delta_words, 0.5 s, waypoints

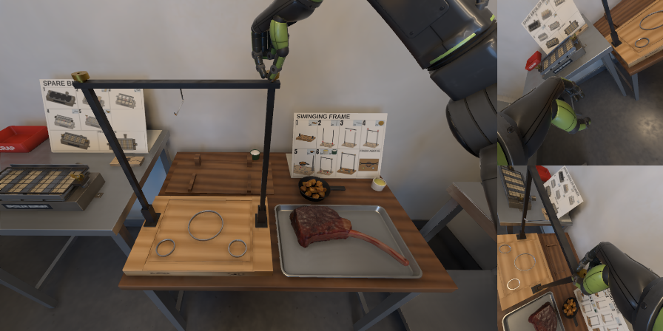R 40 135 447, 1 100 1, -64 0 77, 0, tips 18 36 122, 17 58 123, 7 44 70, -10 42 61, -21 41 56. L -576 412 74, 2 100 -1, 9 -2 -100, 42, tips 15 -18 124, 24 -75 125, 7 -76 125, -10 -40 66, -22 -39 60. Base. Head 0 41. Camera 1436, 0 65 76, 100 0 0

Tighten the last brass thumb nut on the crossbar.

R right 5 away 2 tipaway 0 open 14t481492503i514506502m500500500l500500500 L right 2 up 1 away 1 tipaway 0 open 1t500500500i500500500m500499500r500500500l501500499 B500500500
